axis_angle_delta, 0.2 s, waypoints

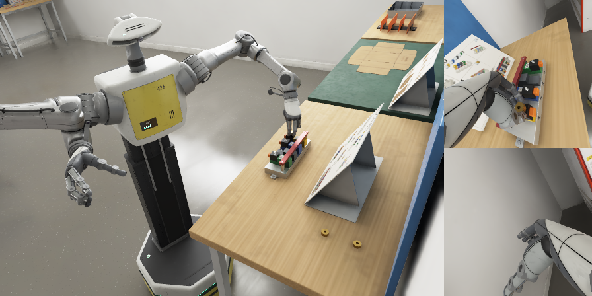R 528 -324 428, 85 42 -31, 48 -86 17, 104, tips 9 -10 133, 25 112 135, 7 113 135, -11 113 131. L 332 534 94, -1 0 -100, -86 52 0, 18, tips 16 -34 134, 26 -68 135, 7 -69 135, -11 -43 69. Base. Camera 1237 -404 935, -70 43 -57, 59 80 -11

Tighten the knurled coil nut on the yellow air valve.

right position: 0.1 0.0 0.0; rotation: -0.97 -0.21 -0.09 0.1
left position: 0.1 0.0 0.0; rotation: 0.00 -0.01 -1.00 12.8; gripper: 0.5; thumb: 0.0 -0.5 -0.1; index: 0.0 0.3 0.0; middle: 0.0 0.3 -0.1; ring: 0.0 0.0 0.0
base: 0.0 0.0 0.0
